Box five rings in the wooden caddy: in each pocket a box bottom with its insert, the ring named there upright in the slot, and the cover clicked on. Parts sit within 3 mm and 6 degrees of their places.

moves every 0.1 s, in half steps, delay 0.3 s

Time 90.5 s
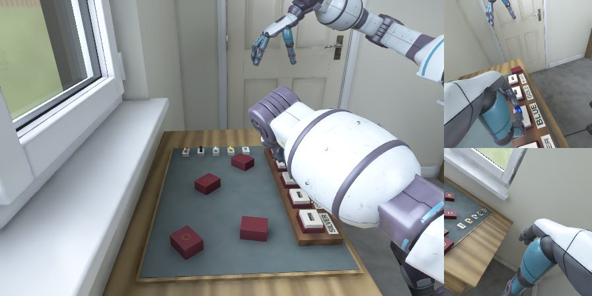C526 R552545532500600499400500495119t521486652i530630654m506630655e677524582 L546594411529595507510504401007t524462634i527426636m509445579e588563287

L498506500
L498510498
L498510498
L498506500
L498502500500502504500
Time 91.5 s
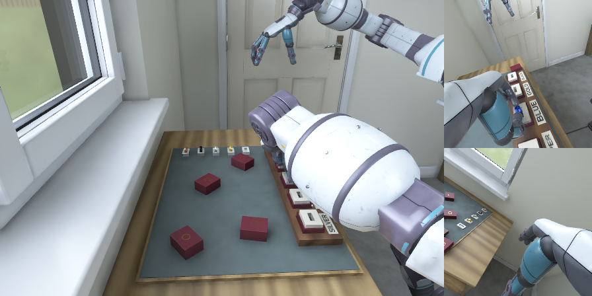C526 R552545533500600499400500495119t521486652i530630654m506630655e677524582 L545596411525597506509504401007t524462634i527426636m509445579e589564287

L508500502501500524500
L504504500501500518500
L502508498
L502508500500500500500
hold
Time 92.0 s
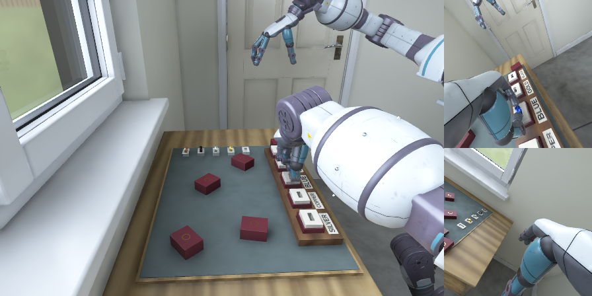C526 R552545533500600499400500495119t521486652i530630654m506630655e677524582 L546596411503600506508506401007t524462634i527426636m509445579e592561282

hold
hold
Lt501492497i501508496
L500500500500502500500t500497499i500503499
Lt500501500i500499500
hold
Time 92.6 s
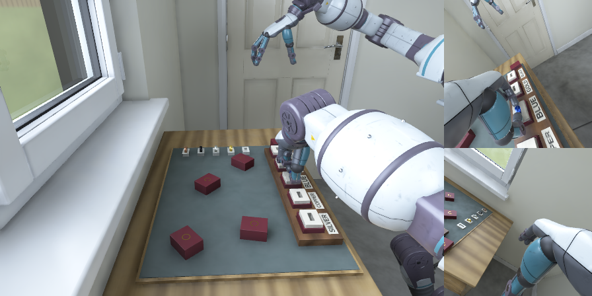C526 R552545533500600499400500495119t521486652i530630654m506630655e677524582 L546597411500600506508506401007t524462634i527426636m509445579e593561281

Lt500502500i500499500
Lt500503500i499495500m500501505
L500498500t500506500i499492499m500500507
L498496500t500507499i499490499m500500507
L496486502t500505500m500500507
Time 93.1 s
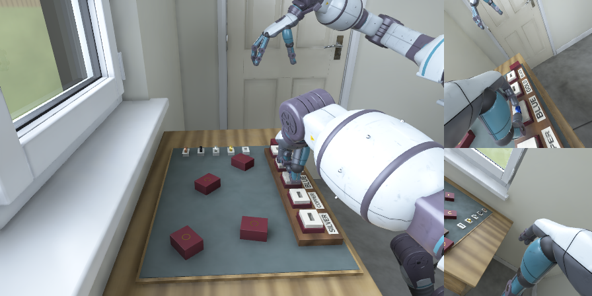C526 R552545533500600499400500495119t521486652i530630654m506630655e677524582 L546597411501600506507506400009t524464634i527425636m509445579e593561281

L492476510500498500500t500501500m500501506
L479474533i500499500m500501505
L462480555t500498499i500501500m500500503
L446488576t500498499i500502500e444490574
L439494588t500499500i500501500e441488586
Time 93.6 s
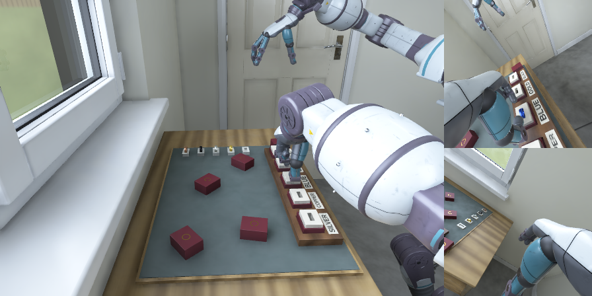C526 R552545532500600499400500495119t521486652i530630654m506630655e677524582 L545594412500600506508506401020t524470634i525414635m509446590e592560282

L435498592t500498500i500501500e443492592
L435500592t500500501e447496596
L435504592e453498598
L435508594t500501500e459498599
L435512592i500499500e463500601
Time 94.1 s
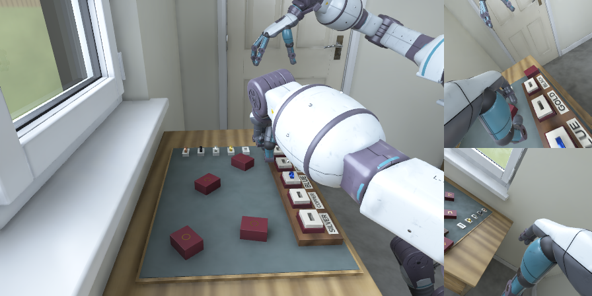C526 R552545533500600500400500495119t521486652i530630654m506630655e677524582 L530592432501600505508505400017t524468633i525416635m509446592e579558301

L437516590e469502599
L444520580e477504589
L454520567
L467522547
L479522531
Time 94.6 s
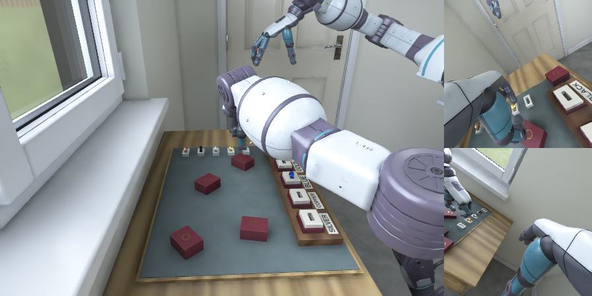C526 R552545533500600500400500495119t521486652i530630654m506630655e677524582 L514594455502600505508505400018t524468633i525415635m509446592e568558327

L486518514
L494512506
L498508500500498502500
hold
hold
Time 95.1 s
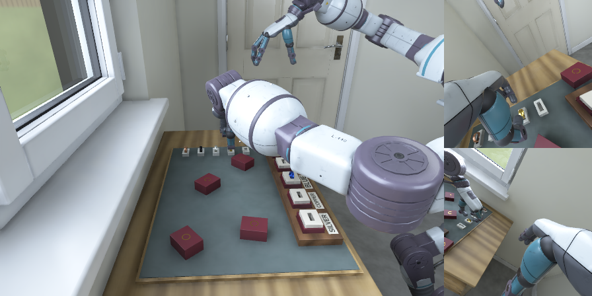C526 R552545533500600499400500495119t521486652i530630654m506630655e677524582 L508599465501600506508506400018t524468633i525415635m509446592e566560341

hold
L500506498
L500514498502500500500
L500520500
L500520500t500498500i500501500
L500516500t500495500i500505500
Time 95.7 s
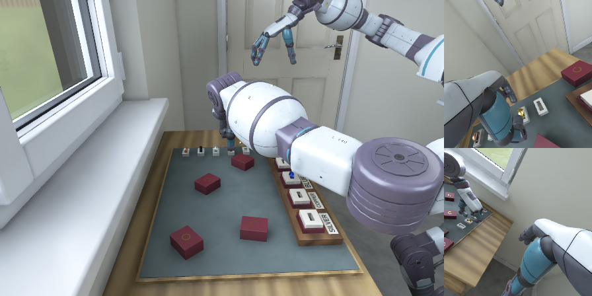C526 R552545533500600499400500495119t521486652i530630654m506630655e677524582 L508600465500600506509506401018t524468633i525415635m509446592e566560341

hold
L500504500i500505500
Li500505500
Lt500499500
Lt500498500i500505500
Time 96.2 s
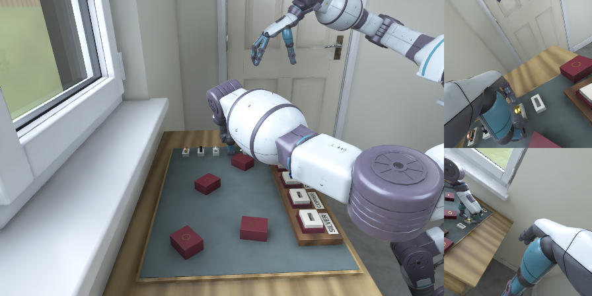C526 R552545533500600499400500495119t521486652i530630654m506630655e677524582 L508604465500600507509506401013t524465633i526419635m509446592e566563340

Lt500497500i500505500
Lt501500500i500500501
Lt501498499i501502499m500500499
Li501502498m500500497
Lt500496499i501505498m500500496
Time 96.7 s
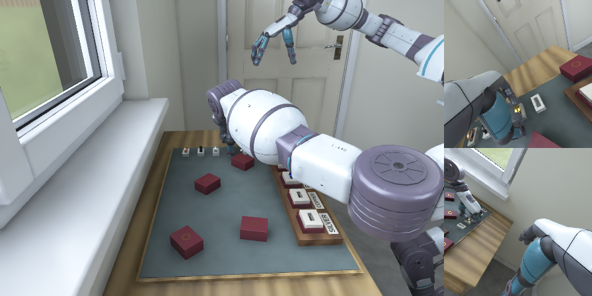C526 R552545533500600499400500495119t521486652i530630654m506630655e677524582 L508604465500600506509506401007t524463633i526425636m509446592e566563340

L500500500i500504499m500500496
Lt500496499
L500496500i500505498m500500497
L500492500t501494498i501506497
L500486500
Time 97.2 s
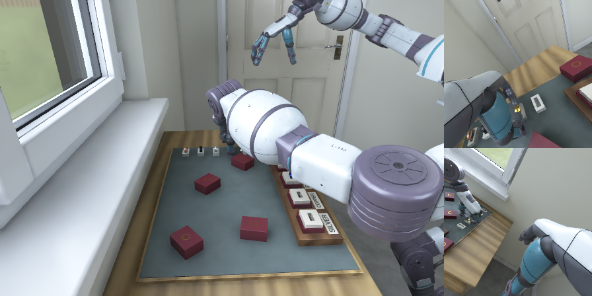C526 R552545533500600499400500495119t521486652i530630654m506630655e677524582 L508604465500600507509506401007t524462633i527425635m509446589e566563340

L500482500t501493498i501507497m500500497e498484498
L502474498
L506468494t501492497i502508496m500500497
L521466479500500494500
L539464463500500490500t501490496i502510496m500499498
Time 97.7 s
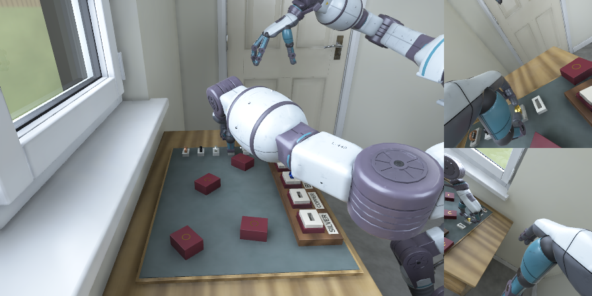C526 R552545533500600499400500495119t521486652i530630654m506630655e677524582 L508602465500600507509506401007t524462633i527425636m509445585e566562340

L556470446502500486500
L566478436501500484500t501489496i501511495m500499498e518498423
L572488430501500480500
L574490430499500480500
L574496430499502480500t501489495m500500498
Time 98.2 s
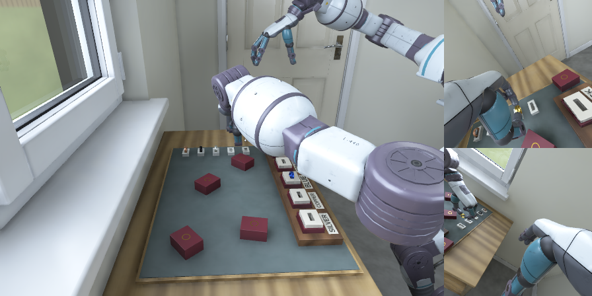C526 R552545533500600499400500495119t521486652i530630654m506630655e678524582 L515594458505600507509506401007t524462634i527425636m509445582e567559332

L572500432499502480500e530512429
L566506438501502480500e530514435
L556508446501500484500
L541510461500500488500
L527512473500500490500
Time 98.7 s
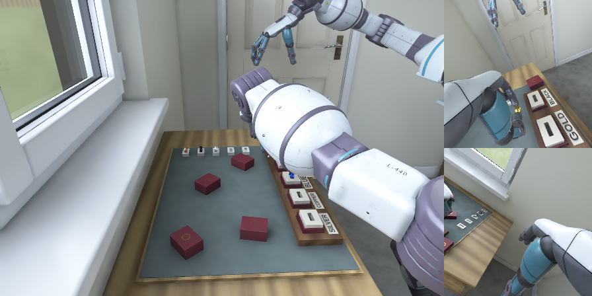C526 R552545533500600499400500495119t521486652i530630654m506630655e678524582 L534592440520598507510505401007t524462634i526425636m509444579e574561312

L516514488
L508512496
L502506500498502498500
hold
hold
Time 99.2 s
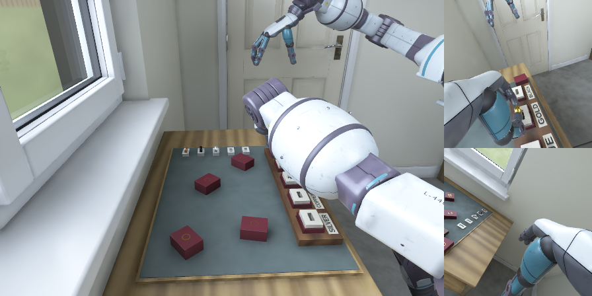C526 R552545533500600499400500495119t521486652i530630654m506630655e677524582 L544594431529595508511505401007t524462634i526425636m509444579e579565302

L500504500
L500508500
L500508500
L500506500500500502500
L498504500500500504500
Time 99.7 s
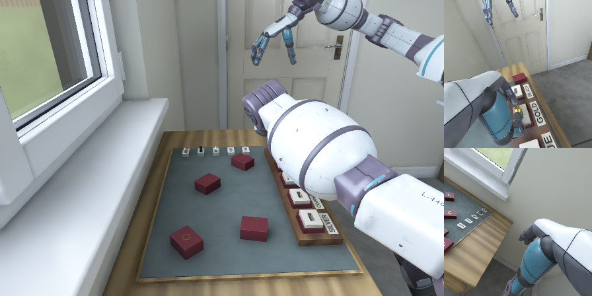C526 R552545533500600499400500495119t521486652i530630654m506630655e677524582 L544595431529595507510504401007t524462634i526425636m509444579e579565302

L498502500500500510500
L500498500501500520500
L504496500499500528500
L506498500499500532500e509480476
L508498500499500530500
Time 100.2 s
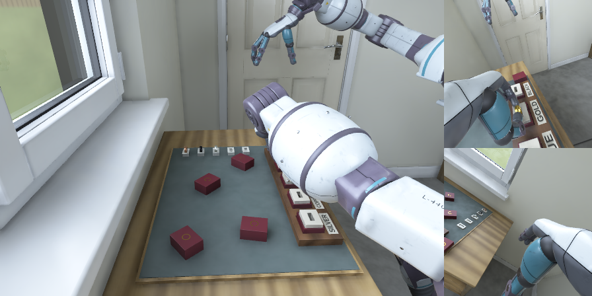C526 R552545533500600499400500495119t521486652i530630654m506630655e677524582 L544596431526596507510504401007t524462634i526425636m509444579e580565302

L506500500501500524500
L506504500500500516500
L502508500
L502508500
L500506500500500498500
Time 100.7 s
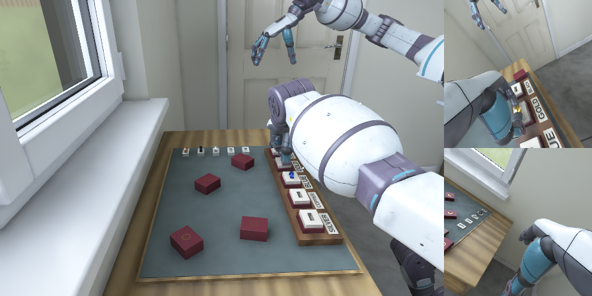C526 R552545533500600499400500495119t521486652i530630654m506630655e677524582 L544596431503600506509506401007t524462634i526425636m509444579e582562297

hold
hold
Lt501492497i502508496
L500500500500502500500t500497499i500503499
Lt500501500i500499500
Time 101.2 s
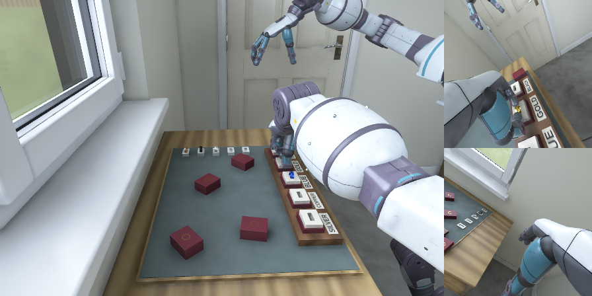C526 R552545533500600499400500495119t521486652i530630654m506630655e677524582 L545598431500600506509506401007t524462634i526425636m509444579e582563296

hold
Lt500502500i500499500
Li500498500
Lt500504500i499496500
L500496500t500506500i499492499m500501504
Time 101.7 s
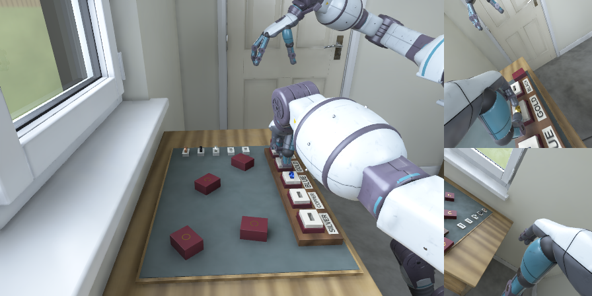C526 R552545533500600499400500495119t521486652i530630654m506630655e677524582 L545598431500600506508506400008t524462634i526425636m509444579e582563296

L498486502t500508501i499491499m500500507
L492474504500498500500t500505500m500500507
L470474515t500501500m500500508
L447480528t500498499i500501500m500500507e475484539
L425488540i500501500m500501506e468486557
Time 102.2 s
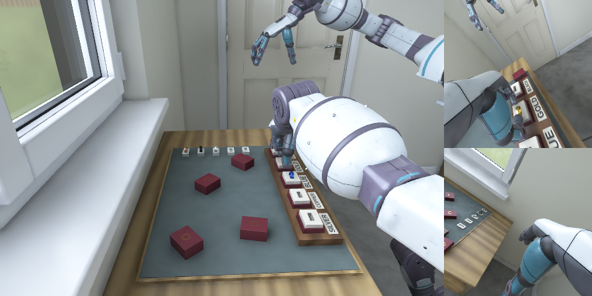C526 R552545532500600499400500495119t521486652i530630654m506630655e677524582 L545597431500600506508506400017t524469634i526417635m509445582e582562297

L413492547e464488567
L411496549
L409500547
L409500547
L409504547500498502500e473492581
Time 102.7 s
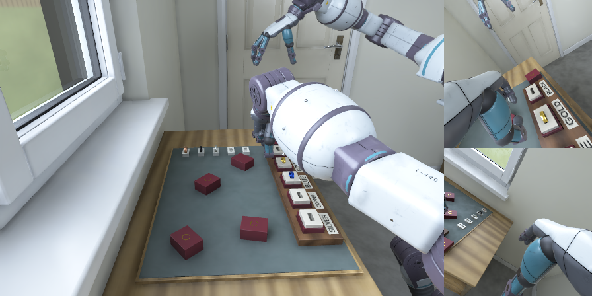C526 R552545533500600500400500495119t521486652i530630654m506630655e677524583 L531592438501600506508506401018t524469633i525415635m509446592e575559308

L409506549e475488585
L409508549
L409512547
L411516545
L421520540
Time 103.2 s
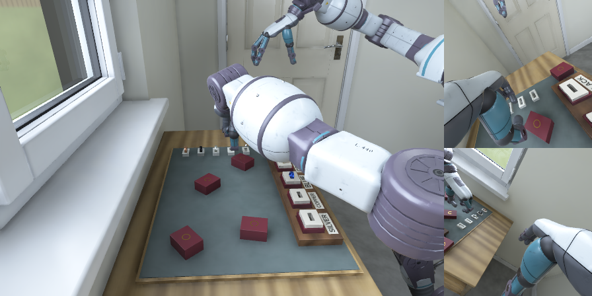C526 R552545532500600500400500495119t521486652i530630654m506630655e677524582 L508592451501600506509506401018t524469633i525415635m509446592e568558329

L435524534
L453522525
L471522517e497496540
L484518506
L492512500
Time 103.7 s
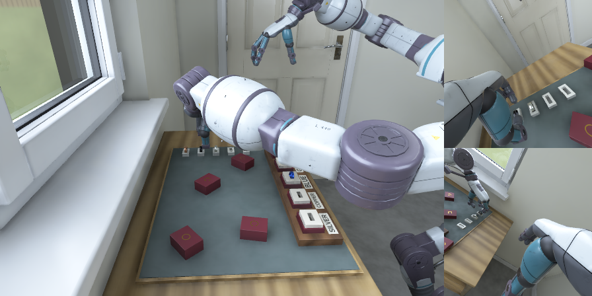C526 R552545533500600500400500495119t521486652i530630654m506630655e677524582 L487596462501600507509507401018t524469633i525415635m509446593e564557354

hold
L500502500
hold
hold
L500508502
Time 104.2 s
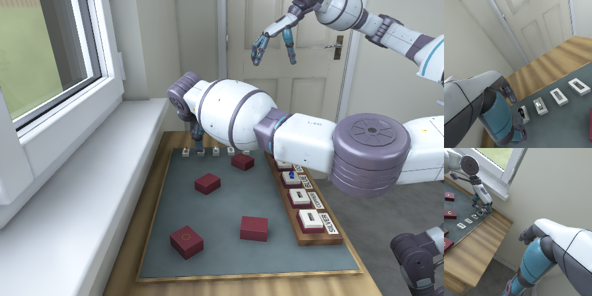C526 R552545532500600499400500495119t521486652i530630654m506630655e677524582 L483600464500600507509507401018t524469633i525415635m509446593e564557359

L500516502
L500520502
L500518502t500499500i500502500
L500514502t501496500i501505500
L500508500
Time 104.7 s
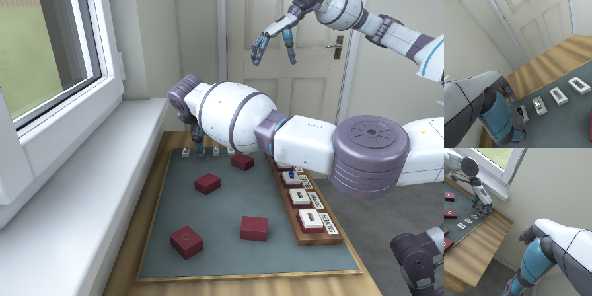C526 R552545533500600499400500495119t521486652i530630654m506630655e677524582 L483602464500600507509507401018t524469633i525415635m509446593e564558359

Lt500496500i500505500
L500502500i500505500
Lt500498500i501505500
Lt500498500i501505500
Lt500497500i501505500
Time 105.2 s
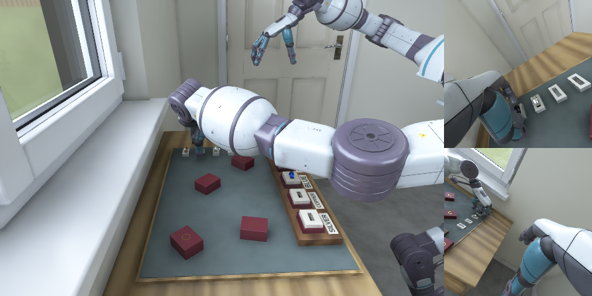C526 R552545532500600499400500495119t521486652i530630654m506630655e677524582 L483604464500600507509507401011t524465633i526421635m509446593e564560360

Lt500500499i500501499
Lt500498499i500502498m500500498
L500502500m500500497
Lt500496499i500504499m500500496
Lm500500497
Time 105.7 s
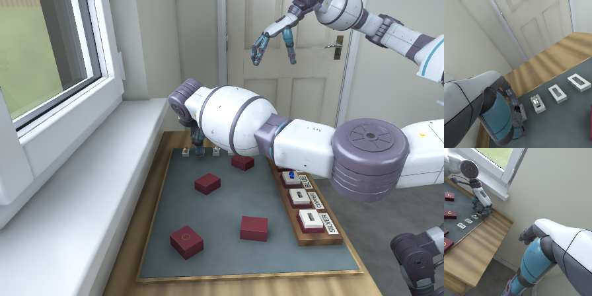C526 R552545533500600499400500495119t521486652i530630654m506630655e677524582 L483604464500600507509507401008t524464633i527425635m509446592e564560360

Lt501496499m500500497
L500498500t501495499i501505498m500500497
L500492500i501506498m500500497
L500486500
L500480500t500493498i501507497m500500498
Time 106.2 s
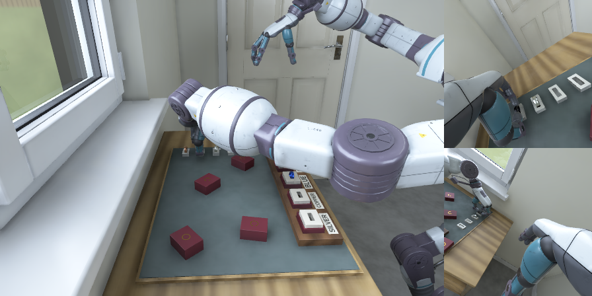C526 R552545533500600499400500495119t521486652i530630654m506630655e677524582 L483604464500600507509507401007t524463633i527426635m509446587e564560360

L502474500t501492497i502508496m500499498
L508468498500500498500
L532464493500500494500t501491497i502509496m500499498e497482470
L556466488500500490500
L580472483500500488500t501490496i501510495m500500497
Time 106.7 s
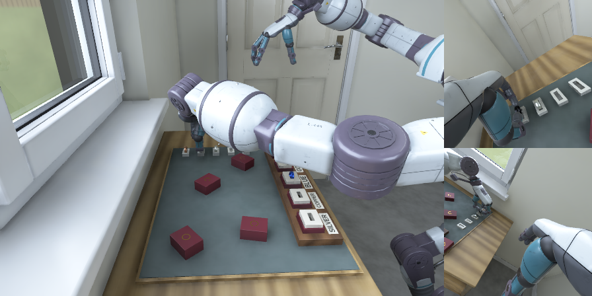C526 R552545533500600499400500495119t521486652i530630654m506630655e677524582 L483600464500600507509507401007t524463633i527426636m509445584e564558359

L593478481500502486500
L601484479499502484500e510510426
L603490479500502484500e512510430
L603496479501502482500t501489496i502511495m500500498e512512436
L603498479501502482500
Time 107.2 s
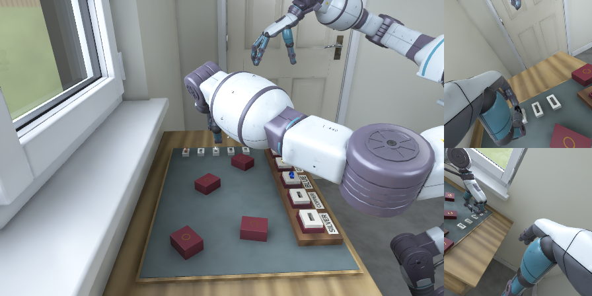C526 R552545532500600499400500495119t521486652i530630654m506630655e677524582 L501592461508599506509505401007t524463633i527426636m509445580e564557347

L603500479499500482500
L601502481499502482500
L594506483499502484500e515516456
L578510486500502486500e515514462
L558512488500500490500e511512472
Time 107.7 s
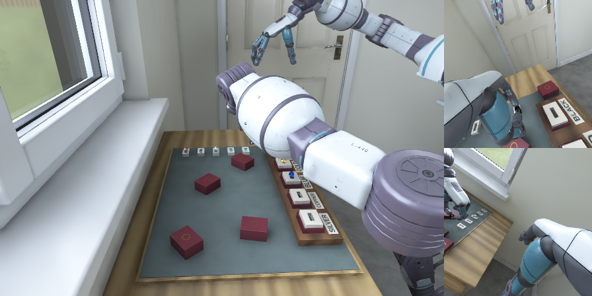C526 R552545532500600499400500495119t521486652i530630654m506630655e678524582 L528591455521598506509504401007t524463634i527426636m509445579e568560330

L540514493502500492500e509514482
L522514495
L508510498500502496500
hold
L500502502
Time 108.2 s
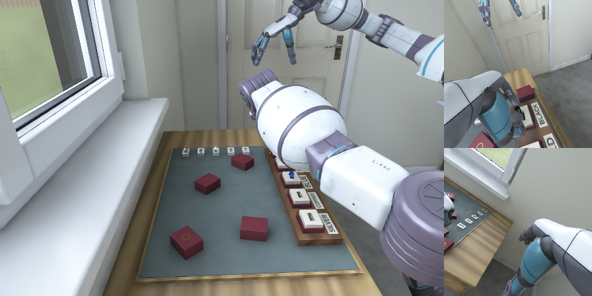C526 R552545533500600499400500495119t521486652i530630654m506630655e677524582 L544594452529596506509503400007t524463634i527426636m509445578e571564321

hold
hold
L500504498
L502508496502500500500
L502510498
L500508498
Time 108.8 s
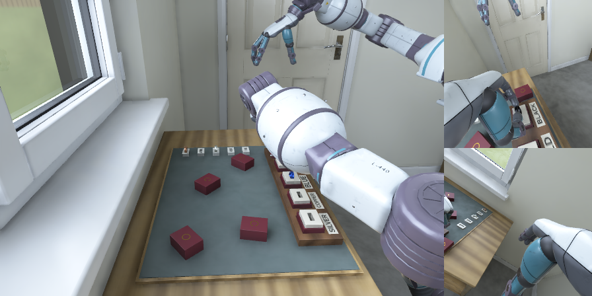C526 R552545533500600499400500495119t521486652i530630654m506630655e677524582 L544595452530595505508503400007t524463634i527426636m509445578e571564321

L496504500500500504500
L496502500500500510500
L498500500499500520500
L504500500499500528500
L508498500499500532500
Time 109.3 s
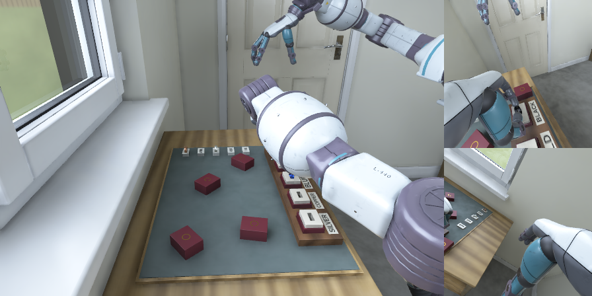C526 R552545532500600499400500495119t521486652i530630654m506630655e677524582 L544596451529595506508504400007t524463634i527426636m509445578e572566320

L508498500501500530500
L506500500501500524500e503484482
L506504500501500518500
L504506500500500508500
L502506500500500500500
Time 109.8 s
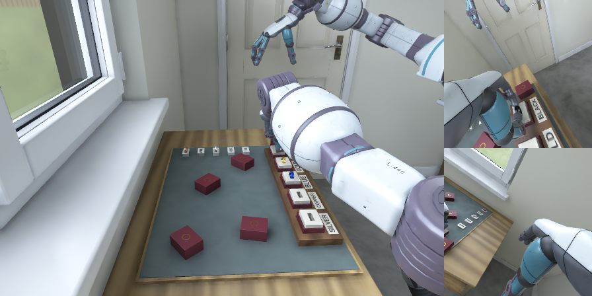C526 R552545533500600499400500495119t521486652i530630654m506630655e677524582 L544596451507600506507505400007t524463634i527426636m509445578e573563316

hold
L500502500
hold
hold
Lt501494498i501506497
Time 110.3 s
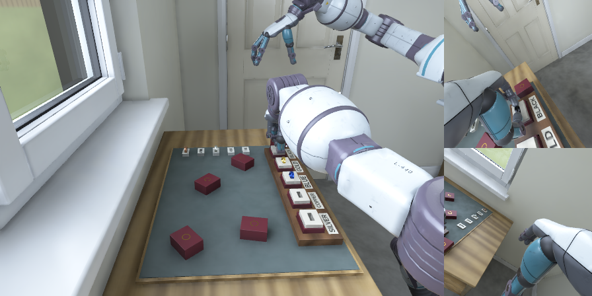C526 R552545533500600499400500495119t521486652i530630654m506630655e677524582 L545598451500600506507506400007t524463634i527426636m509445578e573562314

L500502500500502500500t500501500i500501500
Li500499500
Lt500501500
Lt500501500i500498500
Lt500502500i500498500
L500500502t500506500i499493500m500500501
L500496502t500510500i498487499m500501507
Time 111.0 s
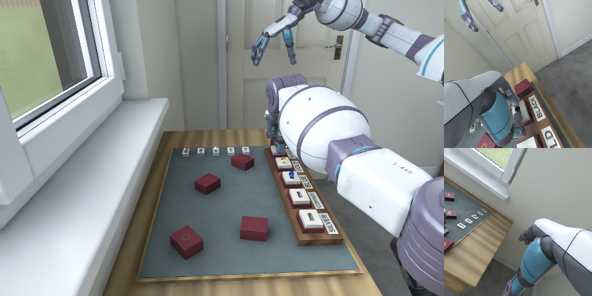C526 R552545533500600499400500495119t521486652i530630654m506630655e677524582 L545598451501600506506506400008t524463634i527426636m509445578e573562314

L498486500t500511501i498488499
L490474500500498500500t500505500i499494499m500500507
L466474507t500499500i500500499m500500507
L440480516i500502500m500500508
L415492523500498500500t500495499i500502500e481488547
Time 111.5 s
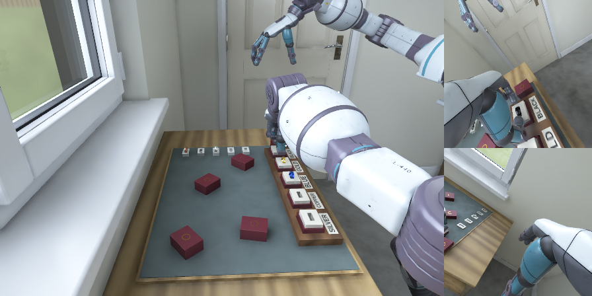C526 R552545533500600499400500495119t521486652i530630654m506630655e677524582 L545597452501600506506506400023t524473633i525414635m509446584e573561314

L403496527t500498499m500500502e480490555
L397500525t501495499i501504499m500500497e482494559
L399504525t500499500i500501500m499500500e482498565
L399508525500498502500t500499500i500502500e484498569
L401514525t500496499i500504499m500500498e486500572
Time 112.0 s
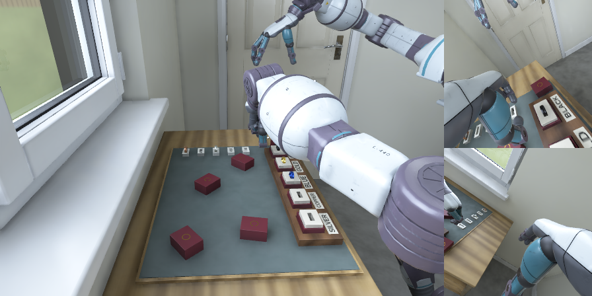C526 R552545533500600500400500495119t521486652i530630654m506630655e677524582 L529592456501600506508506400020t524470633i525415635m509446593e569558323

L411518523t500500501i500499500m500500501e488500568
L427522518500498502500e492502558
L446524512t500502501
L466522507
L484518505
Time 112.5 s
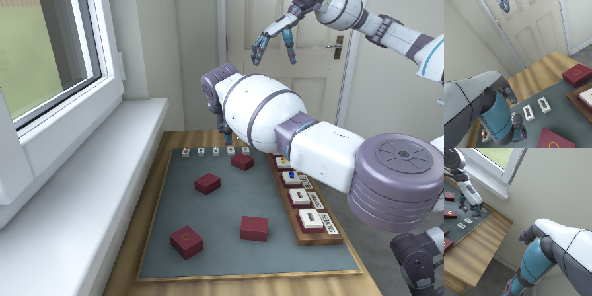C526 R552545533500600500400500495119t521486652i530630654m506630655e677524582 L504594462502600506508506401014t524466632i526419634m508446591e565558341

L492512502
hold
hold
hold
L502508500500498502500
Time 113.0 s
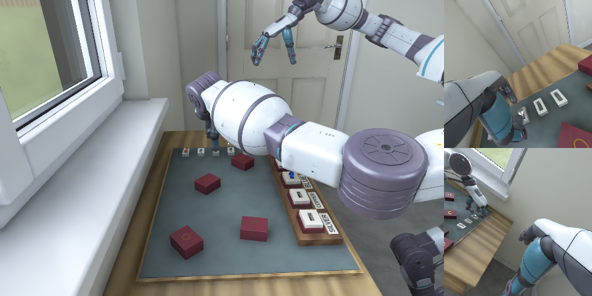C526 R552545533500600499400500495119t521486652i530630654m506630655e677524582 L495599464501600506509506401017t524468633i526416635m508446593e565560349

L502514502
L502520502500500502500
L500520500t500498500i500501501
L500516500t500495500i500504501
L500510500
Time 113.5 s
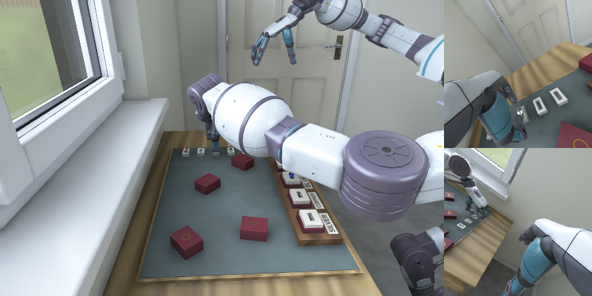C526 R552545533500600499400500495119t521486652i530630654m506630655e677524582 L495601464500600506510506401017t524468633i526416635m508446593e565561348

Li501505500
Li501506500
Lt500499500i501506500
Lt500498500i501505500
Lt500502500i500506500
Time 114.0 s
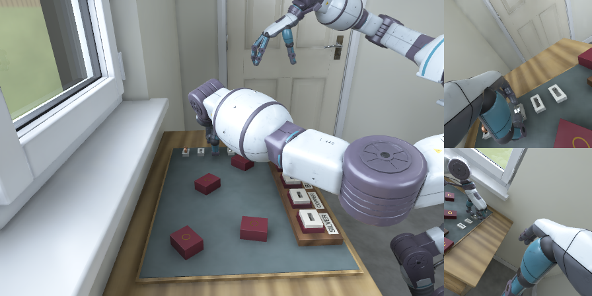C526 R552545532500600499400500495119t521486652i530630654m506630655e677524582 L495604464499600506509506401011t524464633i526419636m508446593e565563348

Lt500499499i500503498m500500499
Lt500498499m500500497
Lt501494498i501503498m500500496
Lm500500496
Li501505499m500500496
